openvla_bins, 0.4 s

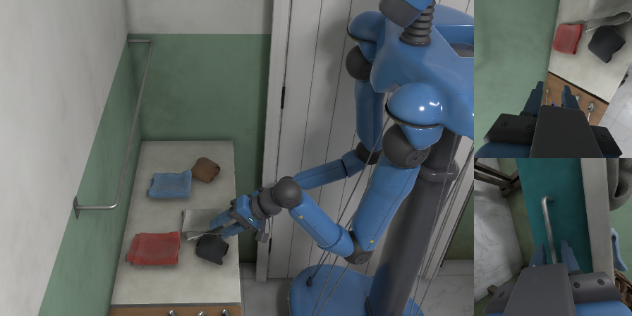R -1 226 1858, -84 54 2, -46 -69 -56, 32. L -46 191 1369, -78 46 43, 63 60 50, 39. Base. Camera 2014, 2 -79 -62

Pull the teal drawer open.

122 132 126 129 127 130 86 128 128 128 128 128 128 105 128 128 128
